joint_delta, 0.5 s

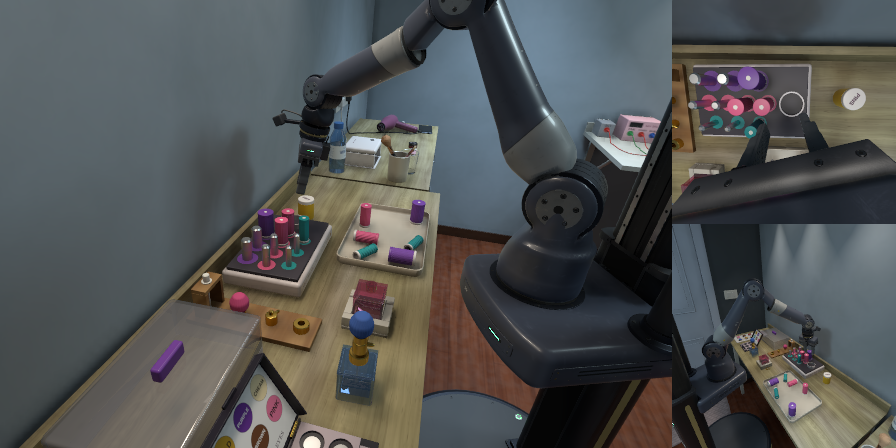R joints 43 43 76 9 52 -43, 479 -349 965, 21 -2 -98, -7 -100 1, 45. Torso joints 528. Base. Camera 527 545 1344, -13 -87 -48, -99 13 4

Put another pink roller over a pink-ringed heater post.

R620474549447543378500 B500500500
